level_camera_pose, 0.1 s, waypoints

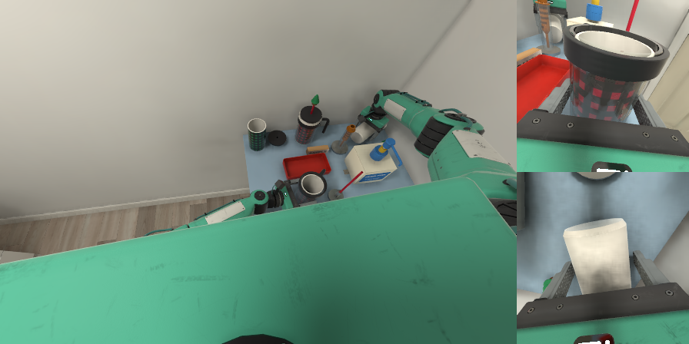R 518 766 623, 4 100 3, -61 0 79, 90. L 197 729 292, 95 18 27, 28 0 -96, 89. Base. Camera 801, 0 89 46, 100 0 0
R630692406504600503439500579090 L549682323595518527528500404089 B500500500

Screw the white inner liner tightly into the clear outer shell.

R629692406505600502439501579031 L549682323595518527528500404079
